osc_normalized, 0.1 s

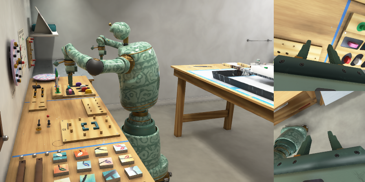R 386 -482 130, 1 -1 -100, 18 -98 1, 50. L 448 316 135, 1 -1 -100, 36 -93 1, 50. Base. Camera -28 1868 557, 3 -96 -28, -100 -4 3

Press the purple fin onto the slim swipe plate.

[0.000, 0.000, 0.000, 0.000, 0.000, 0.000, 0.09, 0.001, 0.004, -0.005, 0.000, 0.000, 0.000, 0.09, 0.000, 0.000, 0.000]
